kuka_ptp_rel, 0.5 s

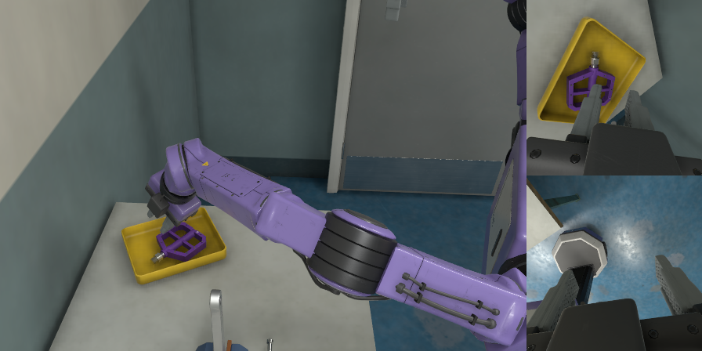R joints 168 43 36 68 57 164 115, 425 -404 433, 0 0 -100, 0 -100 0, 94. L joints 117 20 50 60 -43 -59 117, 734 163 143, 48 -16 -86, 82 -27 50, 31. Torso joints 617. Base. Camera 255 780 811, 31 -74 -60, -92 -39 1

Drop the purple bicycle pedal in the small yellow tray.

R: PTP_REL {A1 0.08, A2 0.04, A3 -0.01, A4 0.09, A5 -0.01, A6 0.01, A7 0.03}
L: PTP_REL {A1 0.16, A2 0.02, A3 -0.08, A4 0.13, A5 0.07, A6 0.00, A7 0.05}
